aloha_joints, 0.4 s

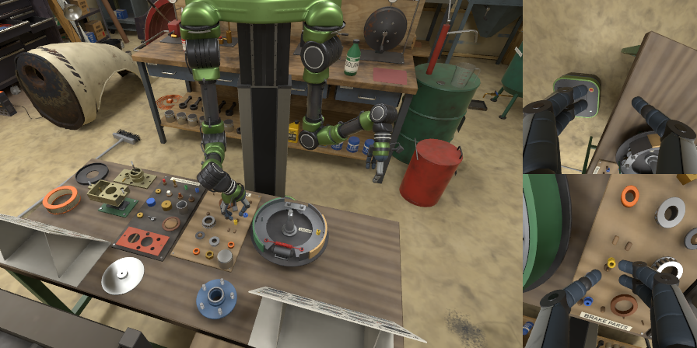R joints -9 5 108 43 -112 100, 458 -88 63, 1 0 -100, 29 -96 1, 23, tips 0 -20 146, 12 20 147, -12 20 146. L joints 57 -5 139 34 -106 142, 306 453 168, 1 -1 -100, 100 0 1, 61, tips 0 40 145, 12 -39 147, -12 -39 147. Torso joints 626. Base. Camera 1226 71 998, -73 -5 -68, -6 100 -1
[0.992, -0.084, 2.424, 0.602, -1.850, 2.474, 0.49, 0.000, 0.040, 0.145, 0.012, -0.039, 0.147, -0.012, -0.039, 0.147, -0.163, 0.090, 1.884, 0.752, -1.953, 1.740, 0.18, 0.000, -0.020, 0.146, 0.012, 0.020, 0.147, -0.012, 0.020, 0.146, 0.626, 0.000, 0.000, 0.000]

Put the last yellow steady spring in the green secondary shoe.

[0.992, -0.084, 2.424, 0.601, -1.850, 2.474, 0.49, 0.000, 0.040, 0.146, 0.012, -0.039, 0.147, -0.012, -0.040, 0.147, -0.160, 0.064, 1.806, 0.734, -1.881, 1.668, 0.18, 0.000, -0.020, 0.145, 0.012, 0.021, 0.146, -0.012, 0.020, 0.146, 0.626, 0.000, 0.000, 0.000]
